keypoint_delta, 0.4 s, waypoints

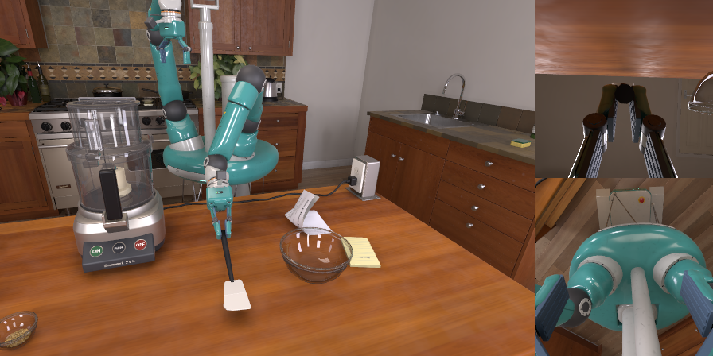R -322 41 1151, 0 100 0, -90 0 44, 96. L -103 438 703, 20 50 -84, 97 0 23, 11. Camera 493, 1 37 93, 100 -3 0

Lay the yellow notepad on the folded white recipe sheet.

R500500501 L501532501488501497510501503
